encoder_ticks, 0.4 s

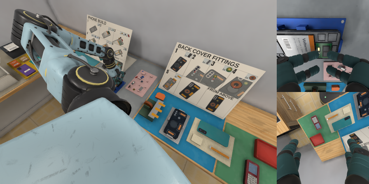R joints 106 31 -91 74 -79 101 134, 545 -164 332, 0 0 -100, 0 100 0, 112, tips 19 -66 131, 19 66 131, -19 66 131, -19 -66 131. L joints 60 110 -104 97 -65 47 -5, 235 550 33, 9 -21 -97, 91 41 0, 15, tips 19 16 110, 19 -15 110, -19 -15 109, -19 15 109. Torso joints 737. Base. Head 58 55. Camera 91 63 624, 30 48 -82, 85 -53 0
3252,2400,1016,2893,1151,3194,3575,112,19,-66,131,19,66,131,-19,66,131,-19,-66,131,2728,3304,868,3157,1305,2582,1990,15,19,16,110,19,-15,110,-19,-15,109,-19,15,109,737,0,0,2048,2708,2674

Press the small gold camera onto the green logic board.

3253,2400,1016,2891,1151,3195,3574,112,19,-66,131,19,66,131,-19,66,131,-19,-66,131,2736,3330,918,3221,1267,2626,2033,9,19,13,108,19,-13,108,-19,-13,108,-19,14,108,736,0,0,2048,2708,2674
